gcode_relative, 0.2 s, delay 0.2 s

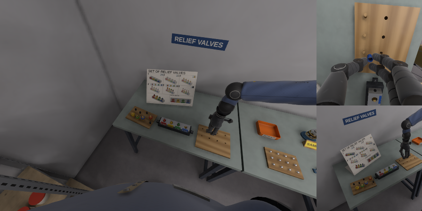R 580 -318 67, 1 0 -100, -97 23 -1, 5, tips 0 -14 177, 15 17 179, -15 9 177. Base. Camera 132 0 823, 64 8 -77, 12 -99 -1

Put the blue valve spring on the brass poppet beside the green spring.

G91 G1 X2.7 Y47.2 Z8.4 A0.0 B0.0 C0.0 S0.0
